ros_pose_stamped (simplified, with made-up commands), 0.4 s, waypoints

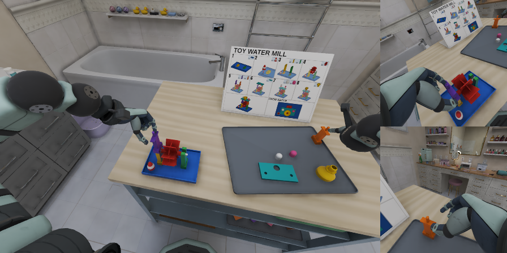R 603 -434 113, 69 11 -71, 14 -99 -2, 19, tips 13 17 104, 13 61 105, 5 36 63, -9 34 56. L 400 198 174, -19 -41 -89, -98 12 16, 25, tips 13 -12 105, 14 -63 104, 5 -36 62, -9 -34 55. Base. Head 12 48. Camera 129 15 550, 65 14 -74, 21 -98 0
right_pose: {position: {x: 0.6026, y: -0.4344, z: 0.1128}, orientation: {x: -0.924, y: -0.062, z: -0.377, w: 0.036}}
right_gripper: {position: 0.0190}
right_thumb: {thumb_x: 0.0128, thumb_y: 0.0173, thumb_z: 0.1041}
right_index: {index_x: 0.0130, index_y: 0.0613, index_z: 0.1051}
right_middle: {middle_x: 0.0051, middle_y: 0.0365, middle_z: 0.0625}
right_ring: {ring_x: -0.0086, ring_y: 0.0338, ring_z: 0.0559}
left_pose: {position: {x: 0.3996, y: 0.1979, z: 0.1741}, orientation: {x: 0.658, y: -0.715, z: 0.088, w: 0.218}}
left_gripper: {position: 0.0250}
left_thumb: {thumb_x: 0.0126, thumb_y: -0.0123, thumb_z: 0.1047}
left_index: {index_x: 0.0143, index_y: -0.0634, index_z: 0.1044}
left_middle: {middle_x: 0.0054, middle_y: -0.0363, middle_z: 0.0622}
left_ring: {ring_x: -0.0086, ring_y: -0.0339, ring_z: 0.0555}
base: {forward: 0.0000, left: 0.0000, turn_left: 0.000}
head: {pan: 0.207, tilt: 0.838}

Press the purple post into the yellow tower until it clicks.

right_pose: {position: {x: 0.6037, y: -0.4336, z: 0.1134}, orientation: {x: -0.924, y: -0.062, z: -0.376, w: 0.036}}
right_thumb: {thumb_x: 0.0129, thumb_y: 0.0176, thumb_z: 0.1044}
right_index: {index_x: 0.0130, index_y: 0.0614, index_z: 0.1048}
right_middle: {middle_x: 0.0050, middle_y: 0.0366, middle_z: 0.0627}
right_ring: {ring_x: -0.0086, ring_y: 0.0338, ring_z: 0.0554}
left_pose: {position: {x: 0.3959, y: 0.1975, z: 0.1618}, orientation: {x: 0.664, y: -0.708, z: 0.078, w: 0.226}}
left_gripper: {position: 0.0280}
left_thumb: {thumb_x: 0.0125, thumb_y: -0.0122, thumb_z: 0.1047}
left_index: {index_x: 0.0110, index_y: -0.0688, index_z: 0.1065}
left_middle: {middle_x: 0.0054, middle_y: -0.0366, middle_z: 0.0616}
left_ring: {ring_x: -0.0086, ring_y: -0.0339, ring_z: 0.0556}
base: {forward: -0.0001, left: -0.0004, turn_left: 0.000}
head: {pan: 0.203, tilt: 0.837}
